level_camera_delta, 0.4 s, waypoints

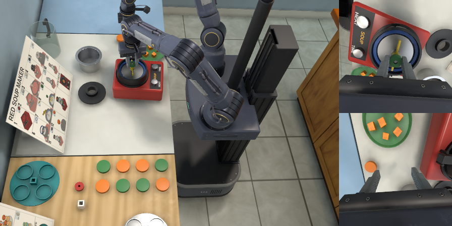R -96 1155 1202, 0 100 0, 15 0 -99, 71. L -64 1139 997, 0 100 0, -97 0 -26, 26. Base. Camera 2168, 7 83 55, 100 -9 0

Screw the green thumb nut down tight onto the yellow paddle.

R500500499500501501500 L499500499500602500475 B501501500
